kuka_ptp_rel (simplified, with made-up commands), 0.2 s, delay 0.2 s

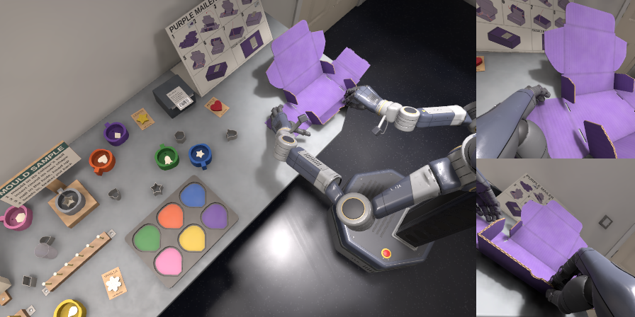R joints 15 -6 -61 100 -68 -60 69, 457 -27 44, 55 -9 -83, 82 -13 56, 0, tips 15 38 124, 21 50 126, 4 51 124, -12 50 122, -27 49 110. L joints 49 63 -96 58 127 -46 -15, 572 156 35, -25 -70 -67, -96 27 8, 96, tips 15 30 113, 21 -122 113, 4 -123 114, -13 -124 110, -29 -118 91. Torso joints 572. Base. Camera 360 817 1183, 23 -33 -92, -81 -59 1

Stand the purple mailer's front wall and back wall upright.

R: PTP_REL {A1 -1.90, A2 -3.99, A3 5.50, A4 2.50, A5 1.50, A6 6.58, A7 -4.15}
